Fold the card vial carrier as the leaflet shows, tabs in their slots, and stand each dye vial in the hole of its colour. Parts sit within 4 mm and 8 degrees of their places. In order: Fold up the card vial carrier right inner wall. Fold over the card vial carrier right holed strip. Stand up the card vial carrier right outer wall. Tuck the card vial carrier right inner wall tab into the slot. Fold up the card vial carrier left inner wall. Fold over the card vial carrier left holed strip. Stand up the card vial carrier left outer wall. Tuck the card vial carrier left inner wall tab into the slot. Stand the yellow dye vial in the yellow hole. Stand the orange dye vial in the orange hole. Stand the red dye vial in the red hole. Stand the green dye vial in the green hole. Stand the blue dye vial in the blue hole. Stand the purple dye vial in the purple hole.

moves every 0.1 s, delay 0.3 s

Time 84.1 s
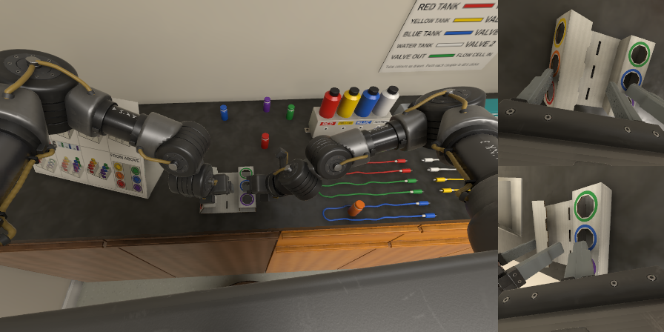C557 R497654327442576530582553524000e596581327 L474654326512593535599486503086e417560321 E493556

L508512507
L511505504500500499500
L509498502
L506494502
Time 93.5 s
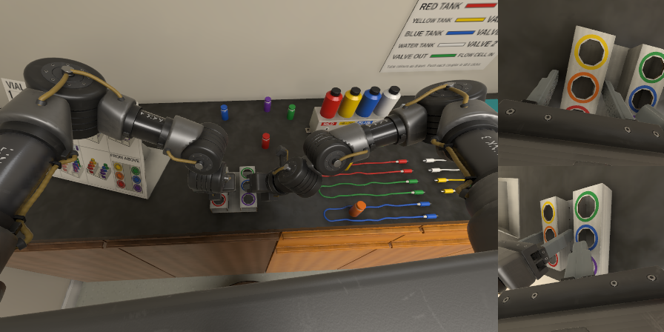C557 R498653327445578530583550522000e595578327 L476661331500594534600500503070e426564321 E493556

R500474500 L500458501e505455502
R503471500500500499540 L498464499e505455500
R517475505500502497540 L488467497
R533483511500505494540 L476468496499501500500
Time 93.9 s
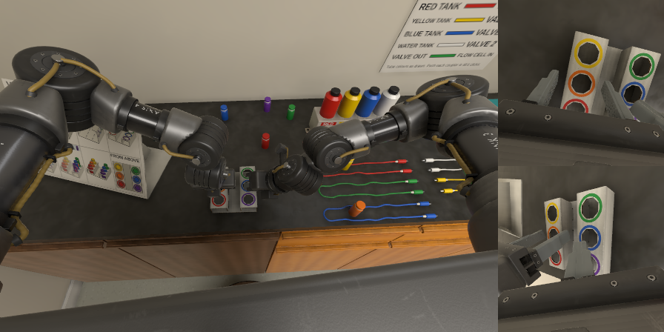C557 R498650327445578530584550522000e594575328 L476653331500594534600499502070e426558321 E493556

R545493515500507492540e522470495 L462475496499502500500
R549499517500507490540e523477492 L454484495500503500500
R552503518500507490533e526481488 L450490494
R551504517500507490500 L452492493500502500500
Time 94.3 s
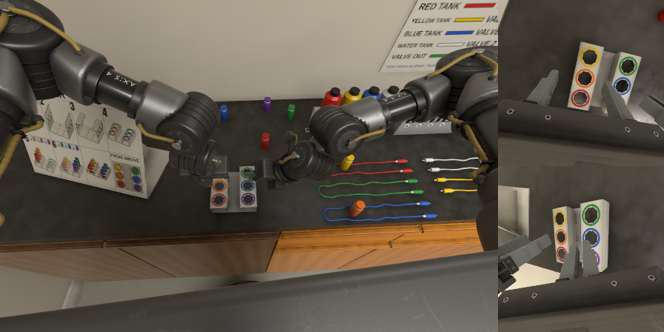C557 R504640329449580532586547520015e596563330 L471639330500594534600499502070e422542321 E493556

R553503517501507490500 L455492494499502501500
R553503517501507490500 L460493494500502501500
R553503517501507490500 L468494495500502500500
R552503517500507490500 L477496497
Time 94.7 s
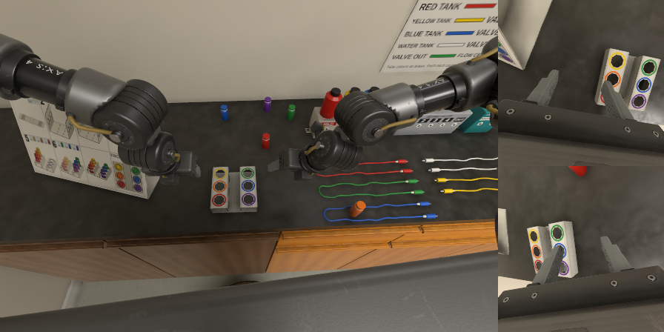C557 R525640336463586536593535511062e607554325 L453633328501594534600499499070e401537315 E493556

R553503517500507490500e520490486 L487498499
R553503517500507490500e518491487
R553503517501507490500e517495487
R553503517501507490500e516497487
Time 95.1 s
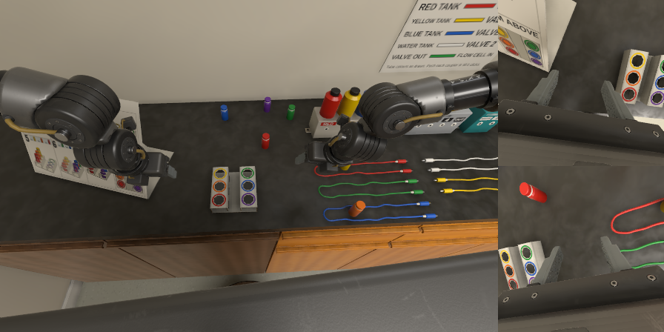C557 R547641343479589540598522502062e618551319 L439631326502594534600499496070e384537307 E493556

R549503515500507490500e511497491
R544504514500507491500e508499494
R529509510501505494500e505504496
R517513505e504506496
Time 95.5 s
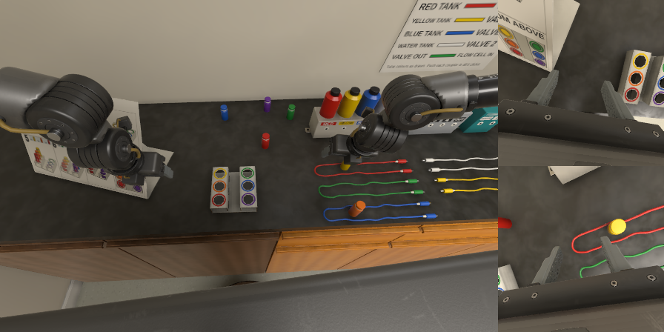C557 R568642349496591541599508492062e625548312 L437630326502594534600499496070e382537306 E493556

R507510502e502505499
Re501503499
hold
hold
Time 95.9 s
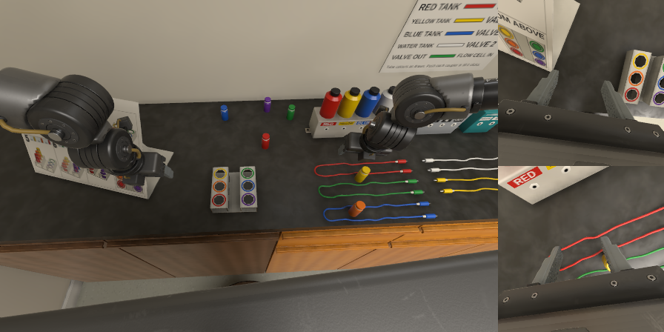C557 R582646354507591541599500485062e628550310 L438631326502594534600499496070e383537306 E493556

R500488499
R503479497500501500500
R512482486499505500500
R520493475499510500500
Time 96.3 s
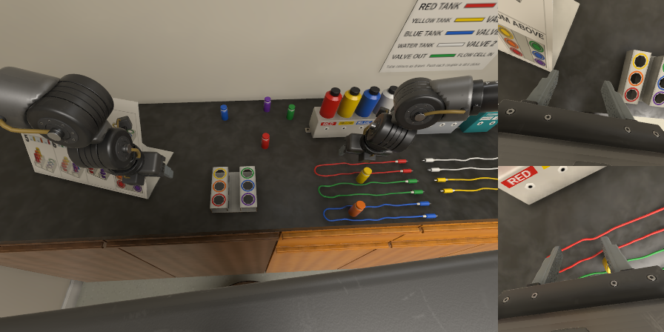C557 R583646354507591542599499485062e629550310 L437630326502594534600500496070e383537306 E493556

R523502472499512501500e516507484
R522508475499511501500e516513484
R516513483499507500500
R508515491
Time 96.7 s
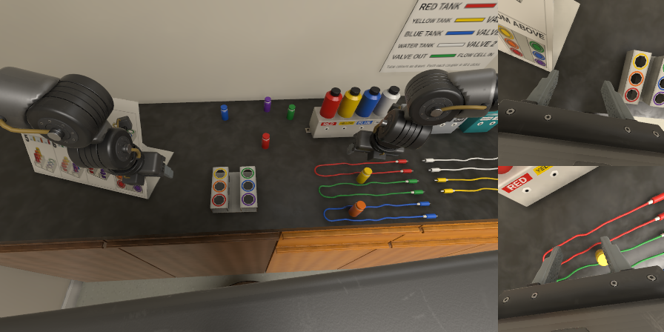C557 R587640348509591540598500478062e632546306 L438630326502594534600499496070e383537306 E493556

R503510497
R500504499
hold
hold
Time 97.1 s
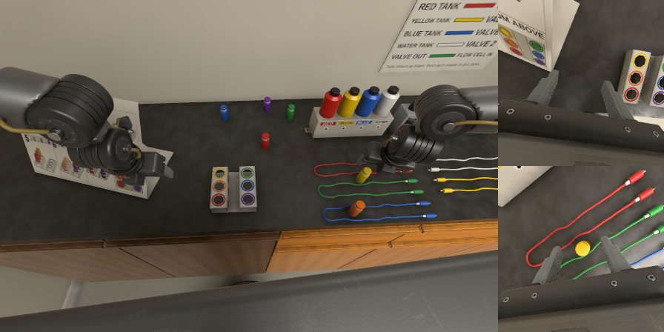C557 R593645341513591538595500468062e636551301 L437630326502594534600500496070e382537306 E493556

hold
hold
hold
R501499501
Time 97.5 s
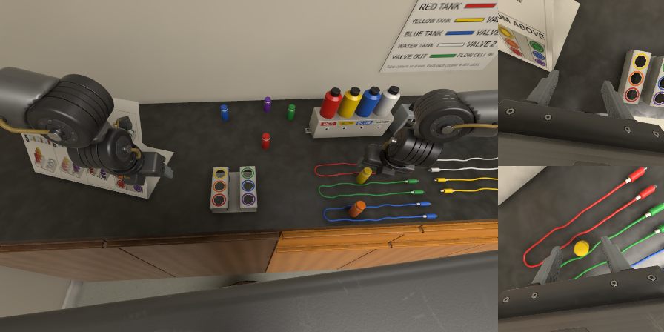C557 R594646341513591538595500468062e637552301 L438630326502594534600500496070e383537306 E493556

hold
hold
hold
R498508500
R497515501
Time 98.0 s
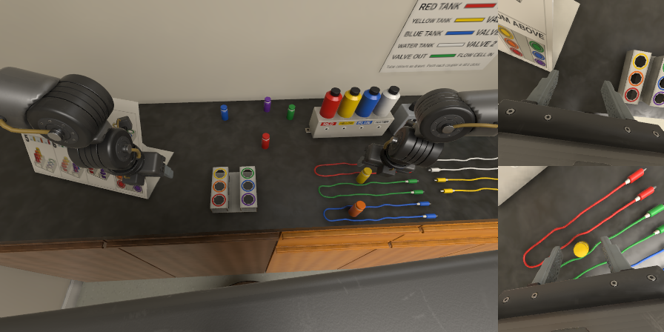C557 R594645341513591538595500468062e637552300 L438630326502594534600500496070e383537306 E493556

R498518500
R499516500500500500488
R500512500
R500507500
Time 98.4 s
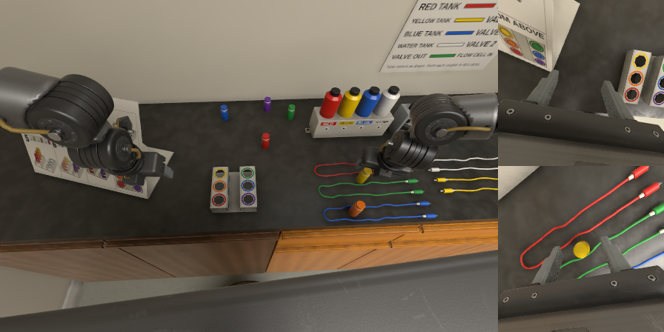C557 R593649341513591538595500468062e636554301 L437630326502594534600500496070e383537306 E493556

hold
hold
hold
R500500500500500500464
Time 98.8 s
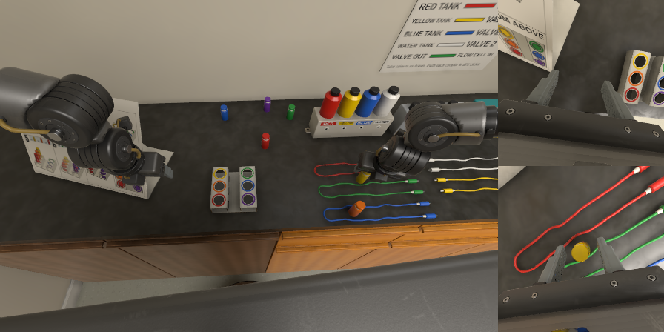C557 R593654341513591538595500468050e636557302 L437630326502594534600500496070e383537306 E493556

hold
hold
hold
hold
hold
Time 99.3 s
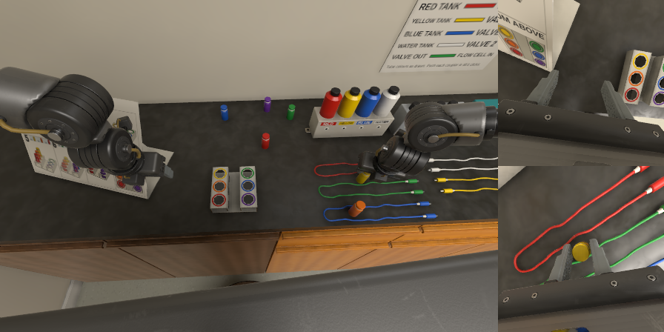C557 R593654341513591538595500468027e636557302 L437630326502594534600500496070e383537306 E493556

R500486499
R497471500500499500500
R485464501500496501500e495476506
R471468500500493502500
R456480501499490502500
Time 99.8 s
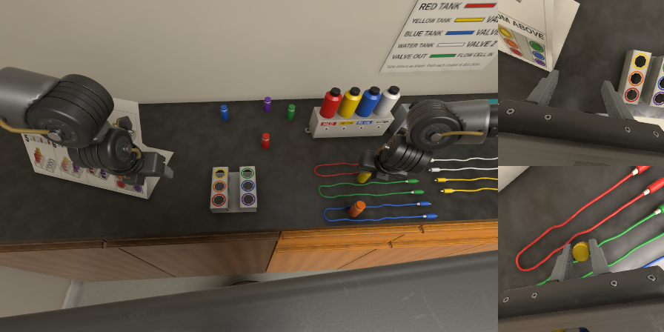C557 R593650341513591538595500469026e636556301 L437630326502594534600500496070e383537305 E493556

R446492502499487503500
R441500502499485504500
R442500502499485504500
R442500501499486504500e464500527
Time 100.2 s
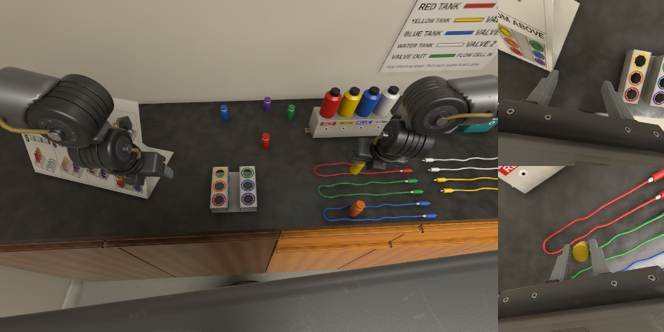C557 R580639342506592539598502479026e632548307 L437630326502594534600500496070e383537306 E493556

R442499500499486504500e464499524
R441499500499485504500e464503523
R441499500499485504500e465505520
R442500500499486505500e466505518
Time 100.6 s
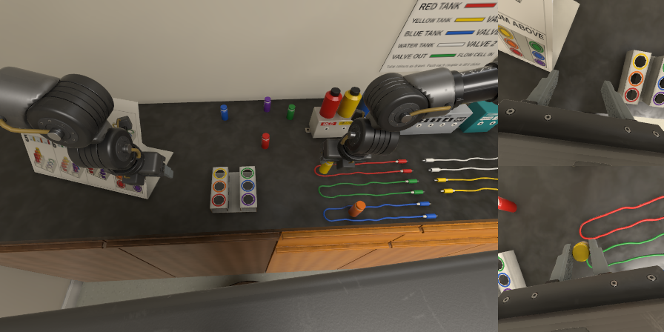C557 R556639342493592538600507500026e617548319 L437630326502594534600500496070e383537306 E493556

R442500500500486505500e466506515
R443500500500486504500e464506514
R442499500499485504500e465507512
R442499500499485504500e465507511
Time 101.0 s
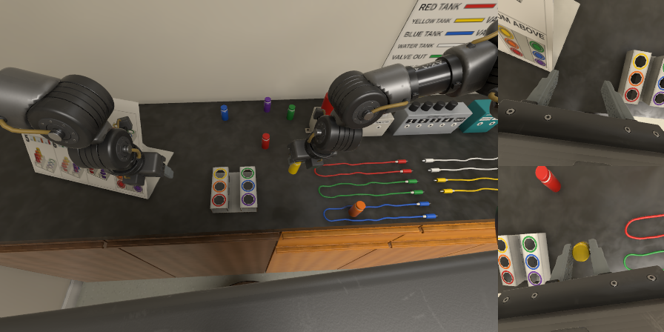C557 R532640343481592534597513520026e603550327 L438631326502594534600500496070e383537306 E493556

R443499500499486505500e466507509 Le502497500
R443499500500486505500
R444498500500486504500
R446500499499486504500
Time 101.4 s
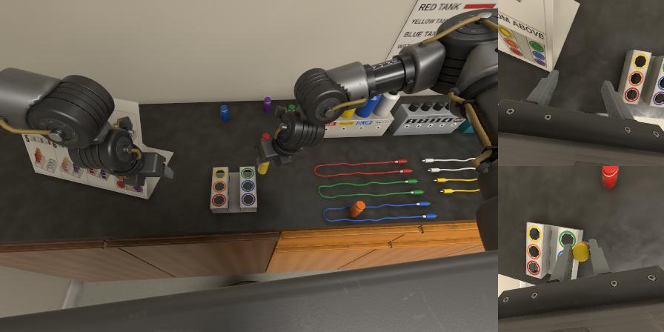C557 R508639343469591527590518540026e588552333 L438630326502594534600500496070e383536306 E493556

R450500499499487504500
R463505499500491503500
R478509500500495502500
R492508500
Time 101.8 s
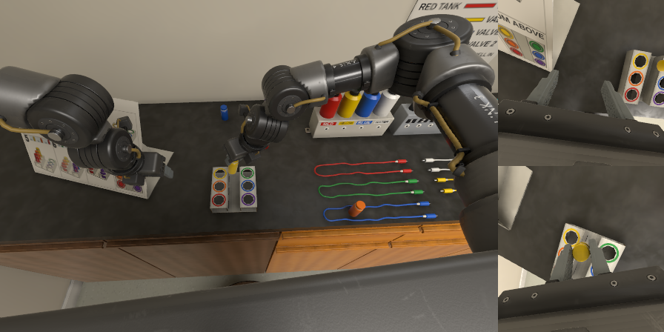C557 R485639343459589519579524556026e572555336 L437630326502594534600500496070e383536306 E493556

R499503500
hold
hold
R501501501
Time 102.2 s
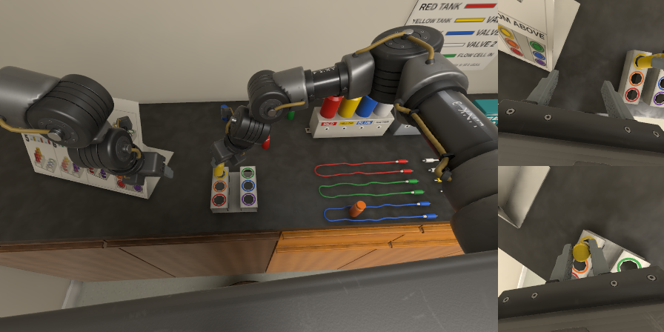C557 R477642343456589516575526562026e565559336 L438630326502594534600499496070e383536306 E493556

R502502501
R502504501
R502505501
R502505501502500499500
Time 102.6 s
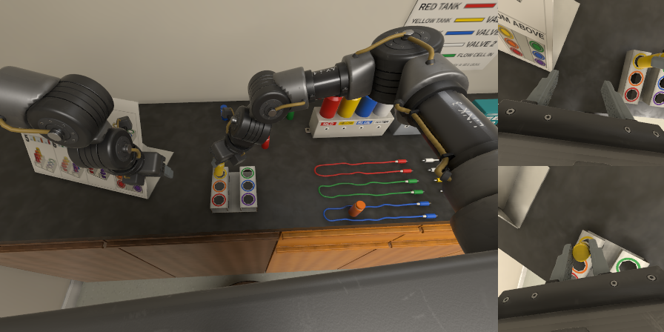C557 R477642343456588516575526561026e565560336 L438630326502594534600499496070e383536306 E493556

R502504501503500496500e491493501
R500503499506500493500e479490500
R497503498509500489500
R495506496510500488500
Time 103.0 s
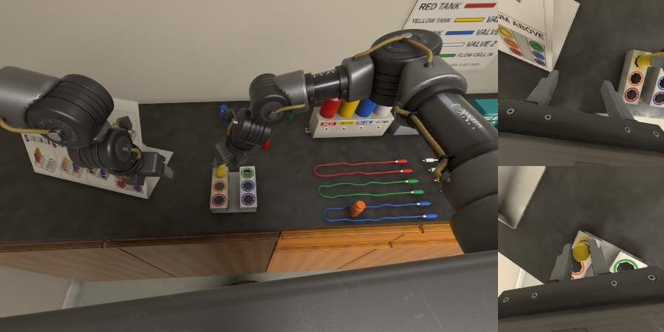C557 R477644344457589517575524562026e565561336 L437630326502594534600500496070e383536306 E493556

R495509496510500489500
R497512497506500492500
R499514499
R501514500
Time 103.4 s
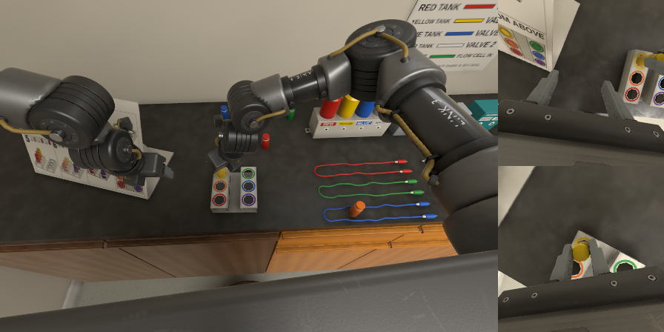C557 R477647343470591528577506564026e554558336 L438631326502594534600500496070e383536306 E493556

R501511500
R500505500501500501500
hold
R500500499500500500500
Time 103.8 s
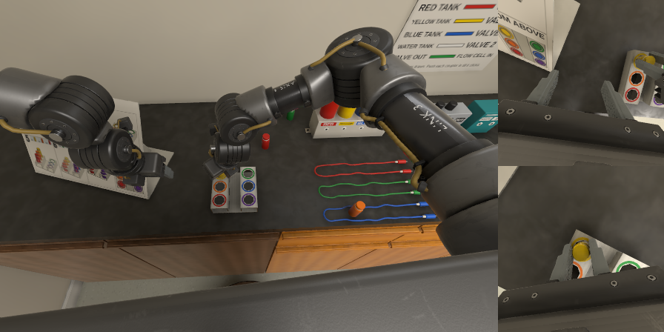C557 R476653342475592531577500564026e547560335 L438631326502594534600500496070e383536306 E493556

hold
hold
R500500500500500500518
hold
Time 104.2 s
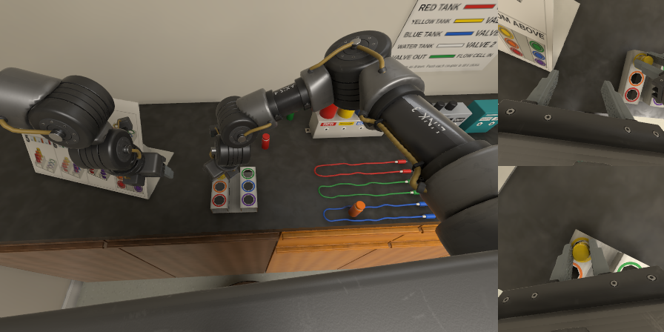C557 R476653343475591532577499564026e547561335 L438631326502594534600499496070e383536306 E493556

hold
R500499500
R500497500
R500485500
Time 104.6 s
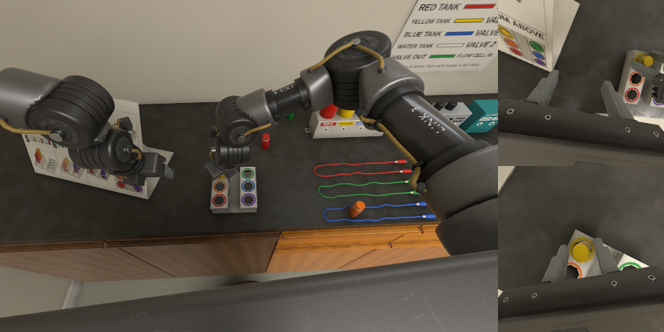C557 R476654343475591531577499564044e547561335 L437631326502594534600500496070e383536306 E493556

R501472500500501500518
R506466499500504500500
R513470497500507500500
R520481495500512500500
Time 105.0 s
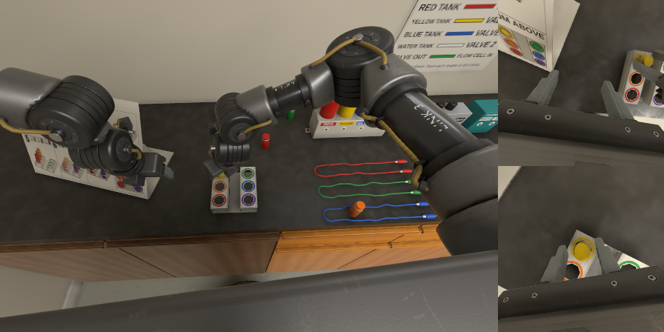C557 R476650343475591532577500564044e547560335 L438631326502594534600500496070e383536306 E493556

R525492494500517500500e501489500
R529499493500519500500e499493500
R530501494500520500500e498488499
R530501493499520500500e495483498
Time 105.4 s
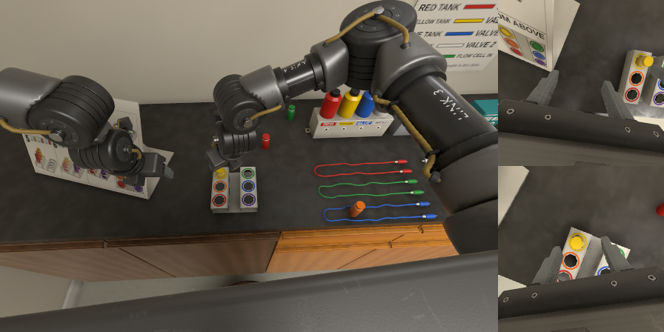C557 R482639341478591535585500553062e549551336 L438631326502594534600499496070e383536306 E493556

R530501493499519500500e493480497
R530501492500519499500e492483497
R530500492500519499500e492487497
R530501492500520500500e493486497
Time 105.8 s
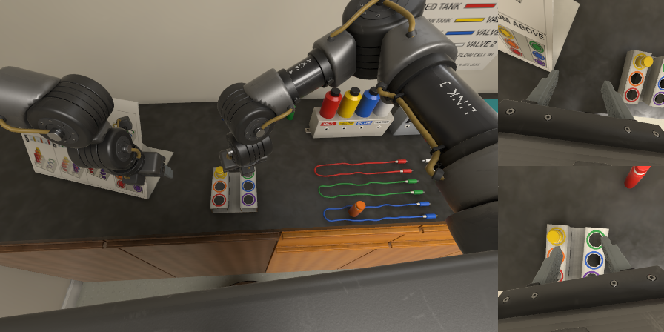C557 R494639338488591539596501527062e549545335 L438630326502594534600499496070e383536306 E493556

R530501492499520500500e493485496
R530501492499519500500e496489497
R530501492500519499500e498494499
R530501492500520499500e496492498
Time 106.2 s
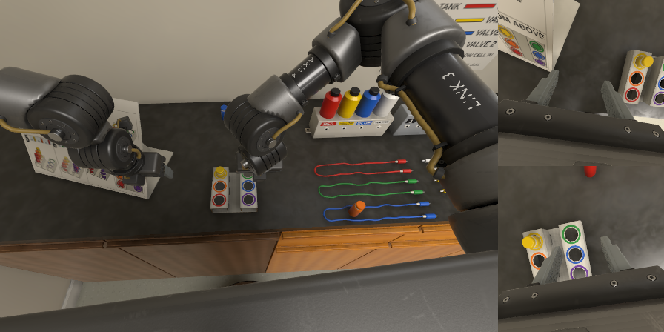C557 R506640335499591541600501500062e546539334 L438631326502594534600499496070e383536306 E493556

R529501491500519500500e495488497
R530501491500519500500e499491498
R530500491499520500500e506496500
R530501491499520500500e508499501
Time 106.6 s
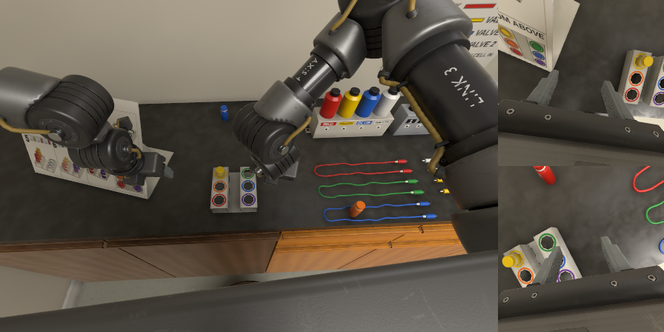C557 R519640332511592539596500473062e545536333 L437631326502594534600500496070e383536306 E493556

R530501491500519500500e510500502
R530501491500519499500
R530501491499519500500
R529500491499519500500
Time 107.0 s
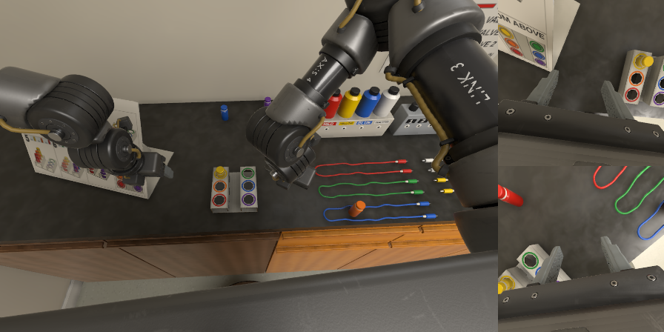C557 R531640328520592534585501447062e546533333 L438631326502594534600499496070e383536306 E493556

R529501490500519500500
R530501490500520499500
R529501490500520500500
R529501490500519500500
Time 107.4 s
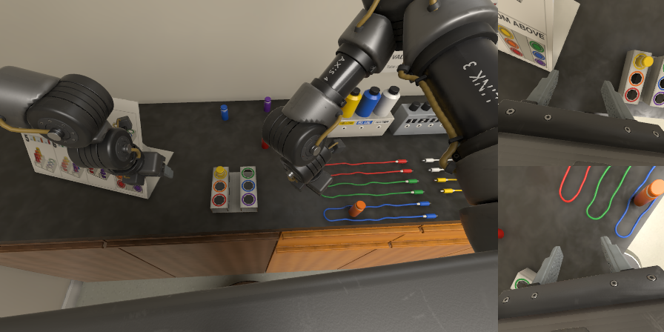C557 R543640324529592527568501426062e553533334 L438630326502594534600499496070e383536306 E493556

R529501490499519500500
R529501490499519500500
R529500491500519500500
R529500490500519500500
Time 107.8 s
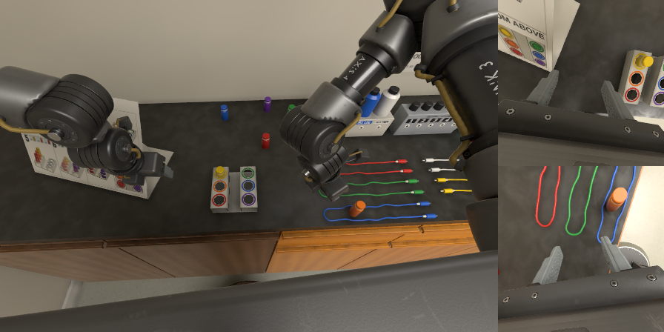C557 R555641320535592518545501410062e561534334 L438630326502594534600499496070e383536306 E493556

R528501490500520500500
R526501490500520500500
R525501491499519500500
R521501493499518500500
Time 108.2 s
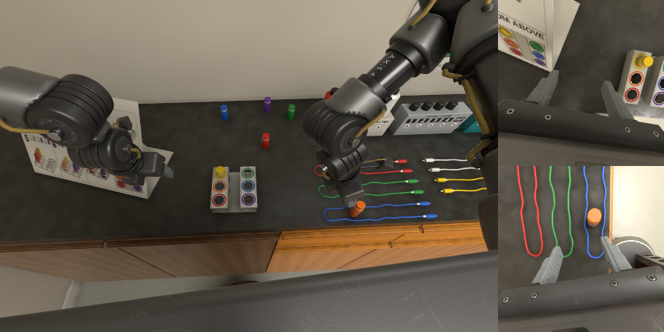C557 R567641316538592508519500402062e574534334 L437630326502594534600499496070e383536306 E493556

R518503494500516500500
R514508495500510500500
R512513495
R507510498
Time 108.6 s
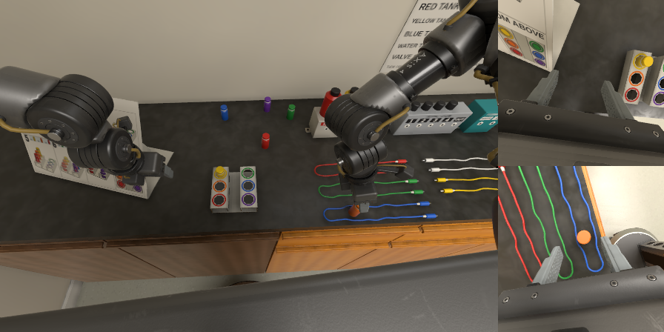C557 R576642312539592496491500400062e587535331 L437630326502594534600500496070e383536306 E493556

hold
R500500500
hold
hold
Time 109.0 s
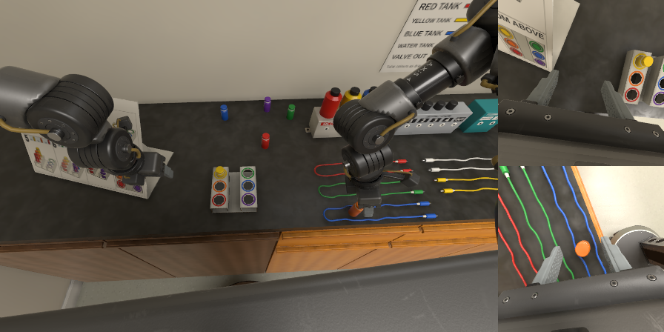C557 R580646311538592494485500401062e593538330 L437630326502594534600500496070e383536306 E493556

hold
R500507500
R499514500
R499518500
R499517500500500500488e499520502
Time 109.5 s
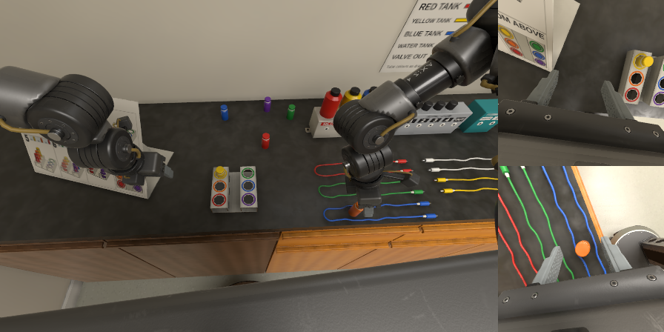C557 R580646311538592494486500401062e593538330 L438630326502594534600500496070e383536306 E493556

R500512500e500515501
R500506500e501508500
R500502499501500500500e499505500
R500501499
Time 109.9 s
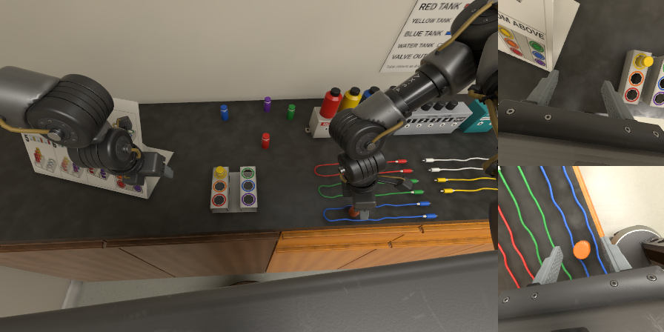C557 R580652311539592494486500401062e592545331 L438630326502594534600500496070e383536306 E493556

hold
R500500500500500500464
hold
hold
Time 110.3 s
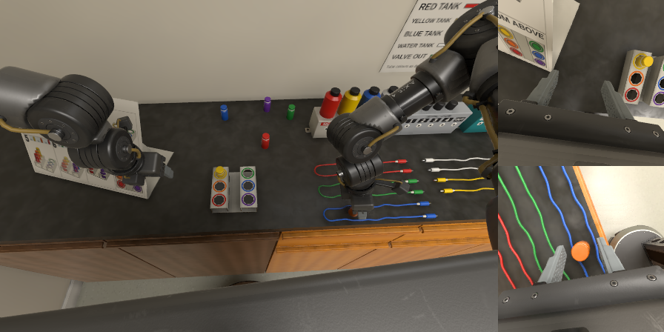C557 R580654311539592495486500401050e592547331 L437630326502594534600500496070e383536306 E493556

hold
R500500500
hold
hold
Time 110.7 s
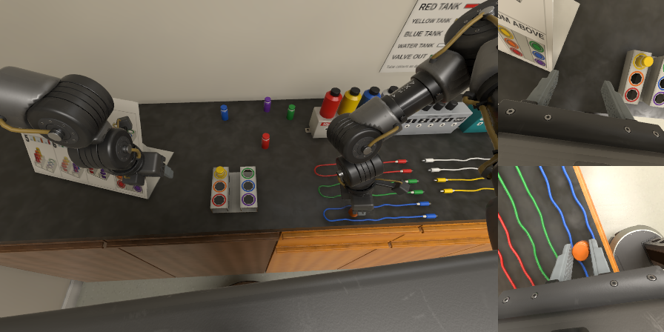C557 R580654311539592495486500401026e592547331 L437630326502594534600500496070e383536306 E493556

R500486500
R499472500
R493466502500497500500
R486471503500493501500
R480480505501488501500
R478490506501484502500
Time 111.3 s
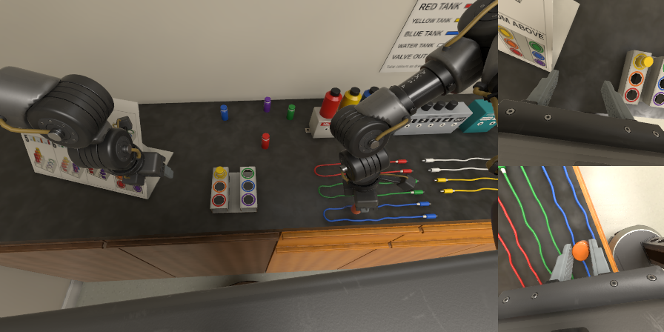C557 R580647311539592495486501401026e593543330 L437631326502594534600500496070e383536306 E493556

R476497507501481502500
R474499507501481502500e472498506
R473500507501481502500e469499505
R472500506501481503500e474498504
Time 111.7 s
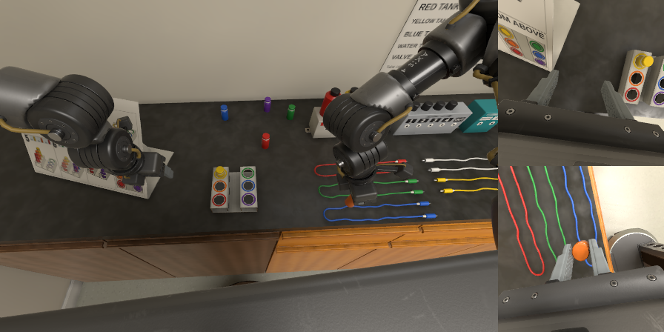C557 R572640313537593503505501400026e587535332 L438631326502594534600499496070e383536306 E493556

R472500506501481503500e478501503
R472500507502481503500e477502502
R472500507502481503500
R472500506501481503500
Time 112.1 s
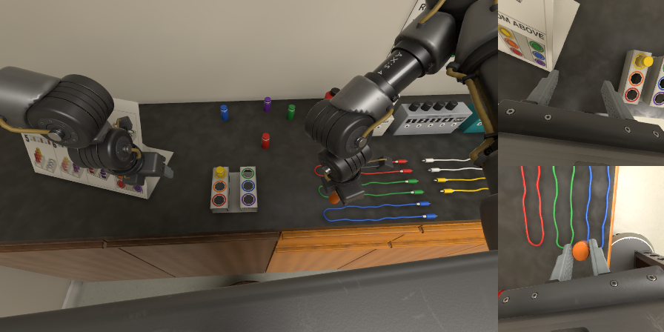C557 R561640316531594514532503405026e576535334 L438631326502594534600500496070e383536306 E493556

R471500506501481502500
R472500507502481502500
R471500507502481503500e483497499
R471500506502481503500e487496500
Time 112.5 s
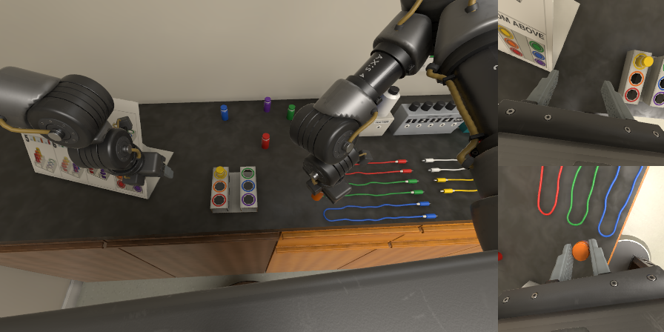C557 R549640319523595523556507417026e567535335 L438631326502594534600500496070e383536306 E493556

R472499506501481503500e491499499
R472500506501481503500
R471500506501481503500
R471500506502481502500
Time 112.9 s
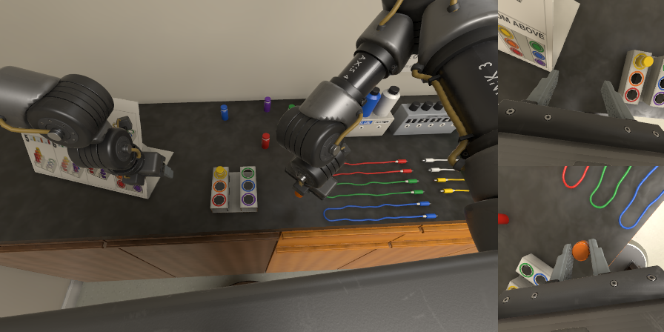C557 R537640322512595530576511436026e560535335 L438630326502594534600500496070e383536306 E493556

R472499506502481502500
R471500505501482503500
R471500505501482503500
R472499505502481503500
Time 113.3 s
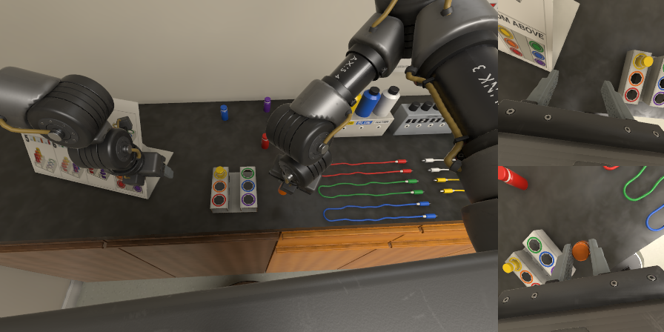C557 R525640324501594534590514459026e558537335 L437631326502594534600500496070e383536306 E493556

R472499505502481503500
R472500504501481503500
R471500504501481503500e507507501
R472499504501481503500
